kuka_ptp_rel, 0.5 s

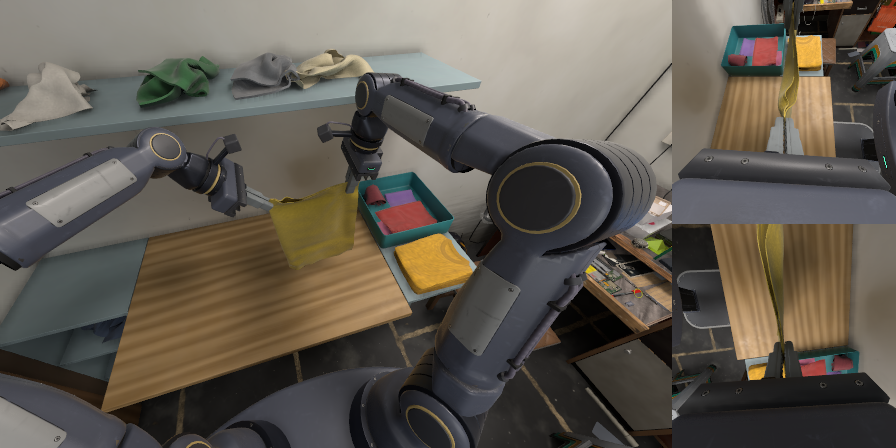R joints -27 18 -21 78 -5 77 96, 498 -187 1192, 15 16 -98, 99 1 15, 3. L joints 17 30 50 85 -9 59 -64, 497 16 1187, 12 -64 -76, -99 -1 -15, 2. Torso joints 557. Base. Camera 49 -23 1570, 65 -19 -73, -28 -96 0

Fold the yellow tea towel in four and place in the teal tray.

R: PTP_REL {A1 0.25, A2 0.10, A3 0.01, A4 -0.51, A5 0.34, A6 0.80, A7 -0.20}
R: GRIP(6.0)
L: PTP_REL {A1 -0.17, A2 -0.04, A3 0.02, A4 -0.24, A5 0.07, A6 0.37, A7 0.23}
L: GRIP(2.1)
